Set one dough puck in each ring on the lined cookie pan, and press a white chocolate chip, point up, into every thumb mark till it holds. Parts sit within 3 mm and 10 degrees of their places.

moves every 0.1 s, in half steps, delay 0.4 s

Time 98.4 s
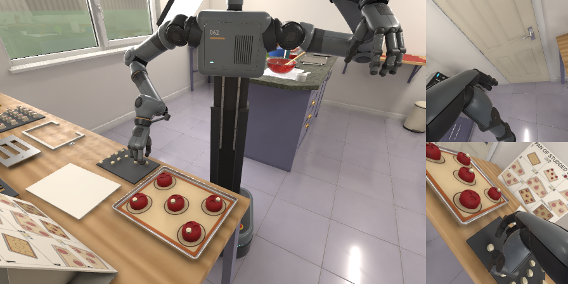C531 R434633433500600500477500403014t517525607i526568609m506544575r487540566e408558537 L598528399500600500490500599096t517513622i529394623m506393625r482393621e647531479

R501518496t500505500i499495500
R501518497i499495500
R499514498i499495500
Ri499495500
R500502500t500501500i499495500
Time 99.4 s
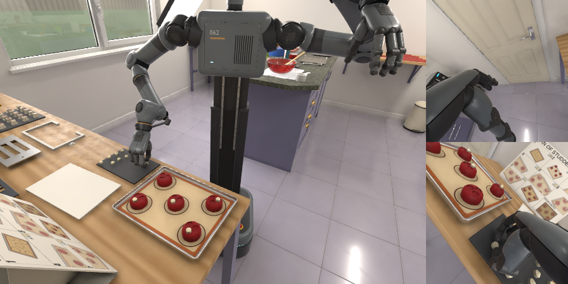C531 R434638432500600500477500403004t517531607i525558609m506544575r487540566e410561537 L598528399500600500490500599096t517513622i529394623m506393625r482393621e647532479

Rt501506498i500495497r500500497
Rm500500497r500500497
R500498500t501507498i500494497m500500497r500500497
R500490500m500500497r500500497
R500480500m500500497r500500497
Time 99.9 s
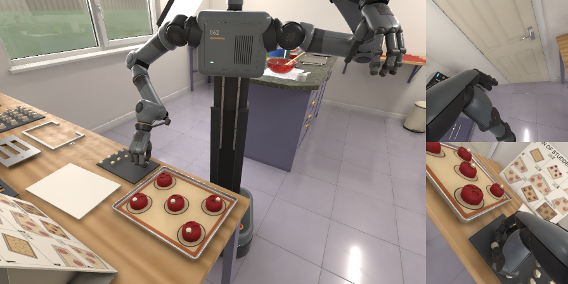C531 R434638432500600500477500403002t517531607i525556609m506544573r487540565e410561537 L598528399500600500490500599096t517513622i529394623m506393625r482393621e647532479

R503462497500502500500m500500497r500500497
R507448489500504500500
R525448468500504500500i499493497m500500497r500501498
R543454446500504500500
R555470429500504500500
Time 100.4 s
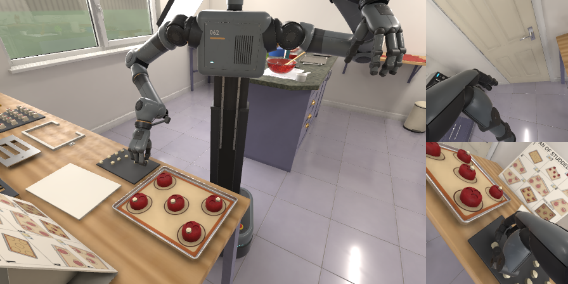C531 R434635432500600500477500403001t517532608i525556609m506544568r487540560e410560537 L598528399500600500490500599096t517513622i529394623m506393625r482393621e647532479

R557486424500506500500m500501498r500501499
R557496424e528554411
R557500429500504500500e531544414
R545506443500504500500r500501499
R533512460500504500500
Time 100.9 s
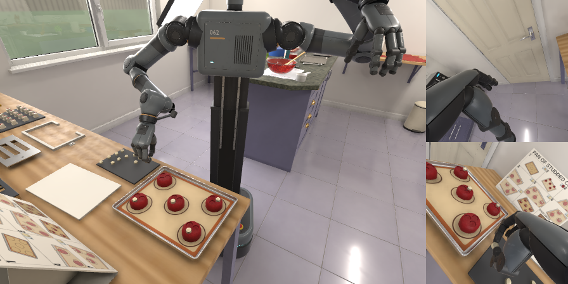C531 R444624420500600500473500404001t517532608i525555610m506544565r487541558e409565527 L598528399500600500490500599096t517513622i529394623m506393625r482393621e647531479

R517516480
R504514494
R500508500
hold
hold
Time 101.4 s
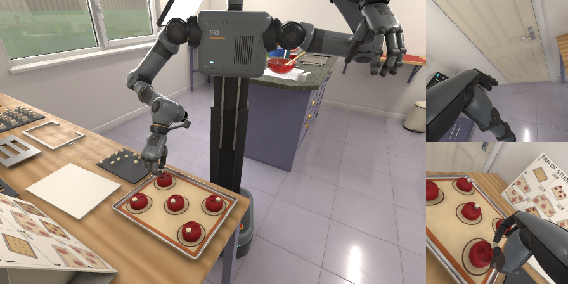C531 R456625404500600500469500405002t517532608i525555610m506545563r486543557e417576507 L598528399500600500490500599096t517513622i529394623m506393625r482393621e647531479

hold
R497510499
R497520497
R497520497
R497516499
R500512500
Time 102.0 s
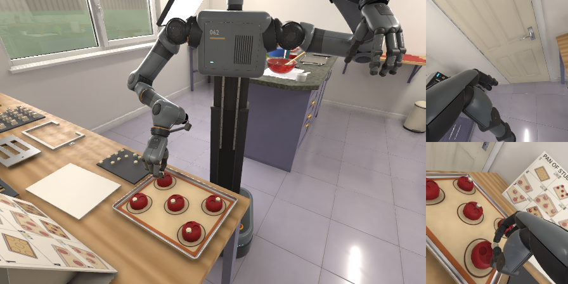C531 R456627404500600500469500405002t517532608i525555610m506545563r486543556e418577506 L598528399500600500490500599096t517513622i529394623m506393625r482393621e647531479

R501508502
R501504502
hold
hold
R501500502t501503499i500497498
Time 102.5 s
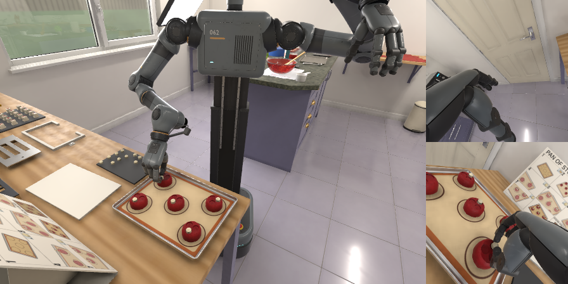C531 R455631403500600500469500405002t517532608i525555610m506545563r486543556e419578506 L598528399500600500490500599096t517513622i529394623m506393625r482393621e647531479

Rt500501500i500499500
R500498500t500499500i500501500
R500496500t500498500i500502500
R501490502t500497500i500503500
R499484504t500497500i500503500
R499486515t501495500i501508500m500499505r500499504
R499490523t501498500i501506499m500498507r500499505
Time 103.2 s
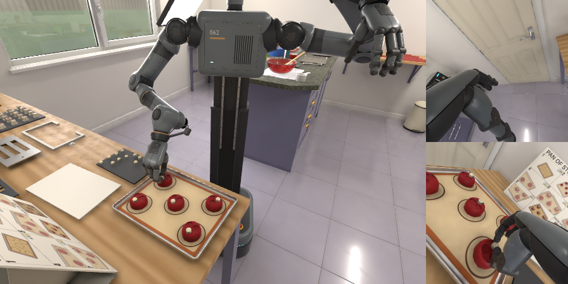C531 R455631404500600500469500405003t516531608i525556610m506545563r486543556e419578507 L598528399500600500490500599096t517513622i529394623m506393625r482393621e647532479

R500496519m500499507r500499505
R501504510t500501500m500500506r500499505
R499516504m500501504r500499505
R498524501m500501503
R497532499
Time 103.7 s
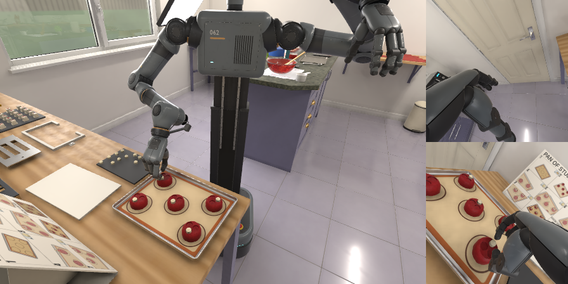C531 R455629407500600500469500405011t517527608i525564610m506544568r487542560e418577509 L598528399500600500490500599096t517513622i529394623m506393625r482393621e647531479

R496538499i500502503m500500501r500500501e501504497
R497536503i500504505e501502497
Ri500506508
R499520509i500508509
R501508510i501509510
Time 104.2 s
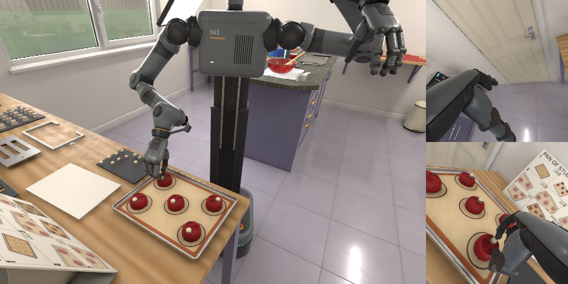C531 R455631407500600499469499405009t517527608i525562605m506544574r487540566e419578510 L598528400500600500490500599096t517513622i529394623m506393625r482393621e647531479

R501500510i501509509
R501494508i501509508
R501484504i501508507
R500478500i501507504
R499482498
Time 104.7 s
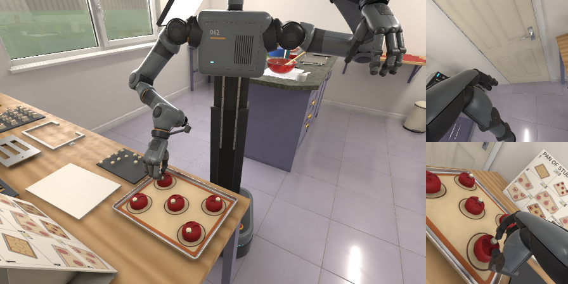C531 R455630407500600498469498405009t517528608i525562606m506544575r487540567e418577510 L598528400500600500490500599096t517513622i529394623m506393625r482393621e647532479

Ri500496496
Ri500494495
Ri500495496
R499500503t500497500i500501499
R491496505i500502500
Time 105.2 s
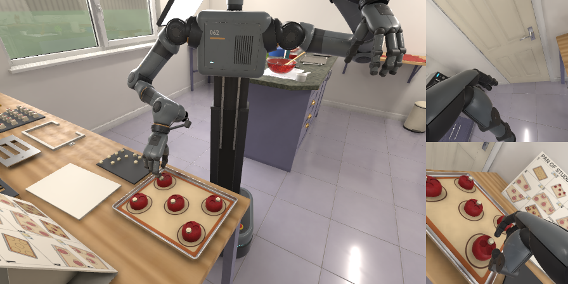C531 R456626408500600500469500405014t517527608i526571614m506544575r487540567e417577510 L598528399500600500490500599096t517513622i529394623m506393625r482393621e647532479

R482492510i500502500
R466492519500498500500
R451496529500496500500
R437500540499494498500e461450553
R426500545500492500500
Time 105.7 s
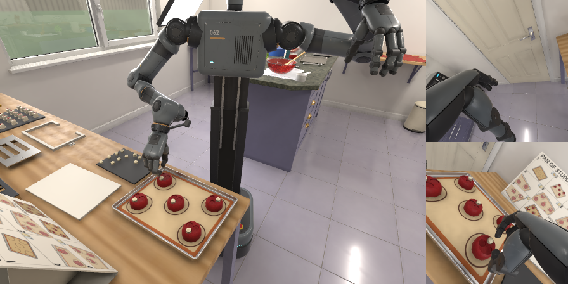C531 R455626408500600500469500405014t517525608i526567609m506544575r487540567e417576511 L598528399500600500490500599096t517513622i529394623m506393625r482393621e647531479

R419500550500492500500
R419500550500494500500
R419500548500494500500
R419500548500492500500
R419504548500492500500e482422542
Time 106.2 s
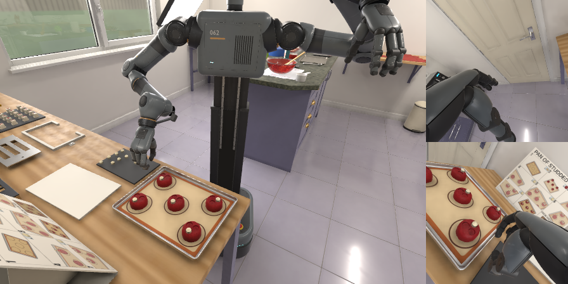C531 R441624417500600500473500404015t517525608i526568609m506544575r487540567e409566522 L598528399500600500490500599096t517513622i529394623m506393625r482393621e647532479

R421508547500494500500e488430533
R426516545500494500500e494444525
R437526540500494500500
R454534528501494502500
R473538515501496502500
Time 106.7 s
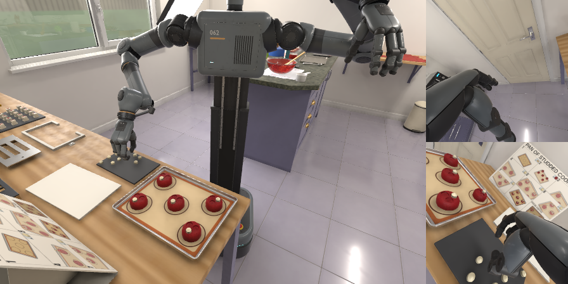C531 R419625430500600500480500402015t517525608i526568609m506544575r487540567e402546536 L598528399500600500490500599096t517513622i529394623m506393625r482393621e647532479

R489528506
R496518501500500500500
hold
R500502500
hold
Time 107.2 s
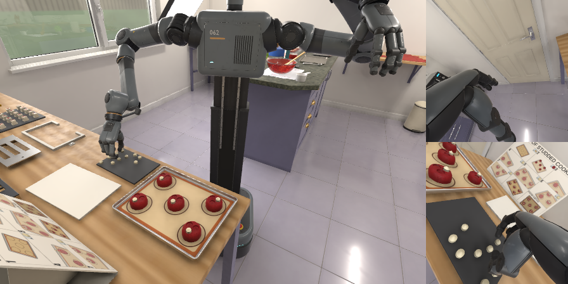C531 R405632439500600500486500401015t517525608i526568609m506544575r487540567e402539540 L598528399500600500490500599096t517513622i529394623m506393625r482393621e647532479

hold
R501508496t500505500i499495500
R501518491
R500520494i499494500
R499514496i499494500
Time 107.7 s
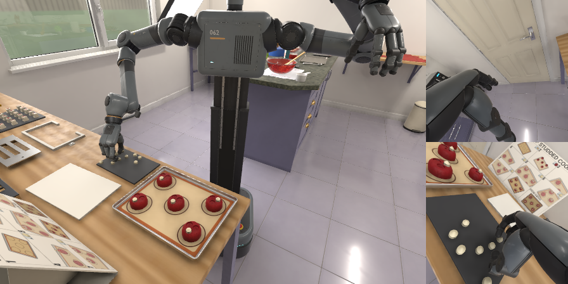C531 R404634439500600500486500401015t517525608i526568609m506544575r487540567e402541540 L598528399500600500490500599096t517513622i529394623m506393625r482393621e647532479

R500508500t500501500i499494500
Rt500502500i500494500
Rt500503500i500494500
Rt500499499i500499499
Rt501501498i500498497m500500499r500500499
